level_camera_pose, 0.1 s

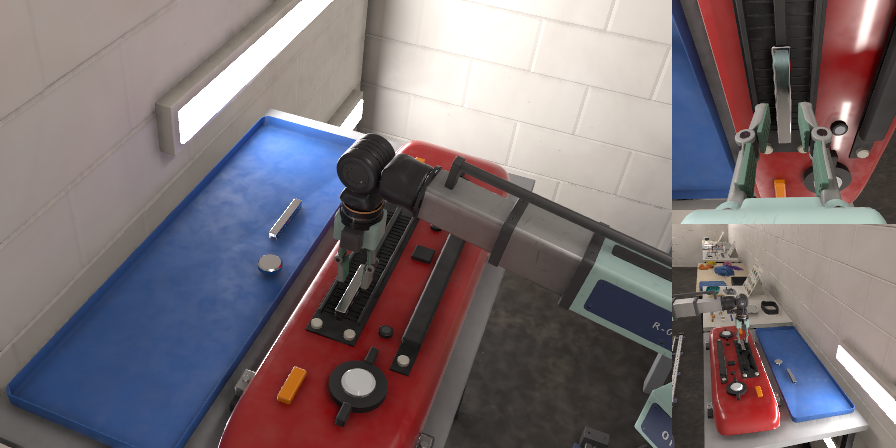R 85 886 936, 0 100 0, 93 0 -37, 29. Base. Camera 1006, 4 64 77, 100 -6 0
R521721484500600500593500463029 B500500500

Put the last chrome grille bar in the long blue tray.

R521727484
